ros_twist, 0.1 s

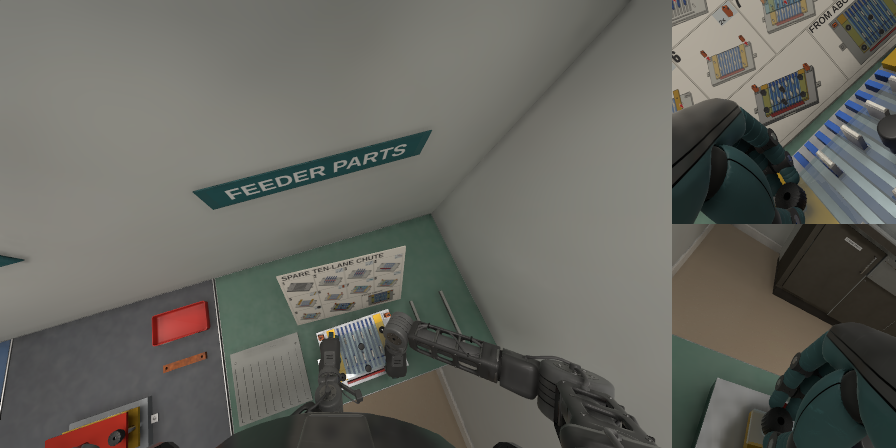R 73 -199 62, 0 0 -100, -100 -3 0, 18, tips 15 31 124, 23 64 125, 6 64 125, -10 40 64. L 109 7 62, 1 0 -100, -100 -4 -1, 17, tips 15 -31 124, 24 -64 125, 6 -63 124, -10 -40 64. Base. Head 0 69. Camera 216 0 992, 36 0 -93, 0 -100 0

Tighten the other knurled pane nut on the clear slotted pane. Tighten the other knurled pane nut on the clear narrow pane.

right_twist: {linear: {x: -0.005, y: -0.001, z: -0.002}, angular: {x: 0.00, y: -0.01, z: -0.52}}
right_gripper: {position: 0.002}
right_thumb: {thumb_x: 0.000, thumb_y: 0.000, thumb_z: 0.000}
right_index: {index_x: -0.002, index_y: -0.014, index_z: -0.002}
right_middle: {middle_x: -0.002, middle_y: -0.017, middle_z: -0.002}
right_ring: {ring_x: 0.000, ring_y: 0.001, ring_z: -0.018}
left_twist: {linear: {x: 0.003, y: 0.001, z: -0.006}, angular: {x: 0.00, y: 0.01, z: -0.53}}
left_gripper: {position: 0.001}
left_thumb: {thumb_x: 0.000, thumb_y: 0.000, thumb_z: 0.000}
left_index: {index_x: 0.000, index_y: 0.000, index_z: 0.000}
left_middle: {middle_x: 0.000, middle_y: 0.000, middle_z: 0.000}
left_ring: {ring_x: 0.000, ring_y: -0.001, ring_z: -0.013}
cmd_vel: {linear: {x: 0.000, y: 0.000}, angular: {z: 0.00}}
head: {pan: 0.00, tilt: 0.00}
